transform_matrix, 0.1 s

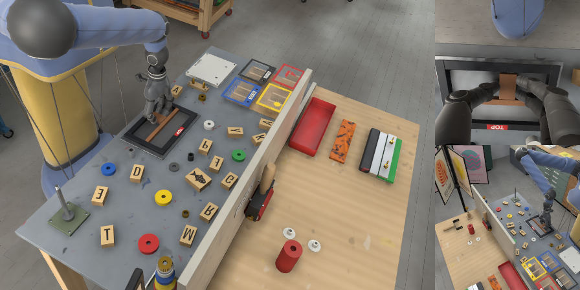R 524 -16 30, -1 0 -100, -10 99 0, 29, tips 0 -26 177, 15 26 178, -15 26 178. Base. Camera 1172 -743 938, -32 60 -73, 82 56 11
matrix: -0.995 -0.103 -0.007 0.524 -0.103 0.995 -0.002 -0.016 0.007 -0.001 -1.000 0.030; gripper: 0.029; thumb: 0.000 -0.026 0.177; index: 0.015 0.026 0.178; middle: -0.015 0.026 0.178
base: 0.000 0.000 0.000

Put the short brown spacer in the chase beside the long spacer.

matrix: -0.995 -0.103 -0.008 0.524 -0.103 0.995 0.000 -0.016 0.008 0.000 -1.000 0.028; gripper: 0.015; thumb: 0.000 -0.021 0.176; index: 0.015 0.022 0.177; middle: -0.015 0.022 0.177
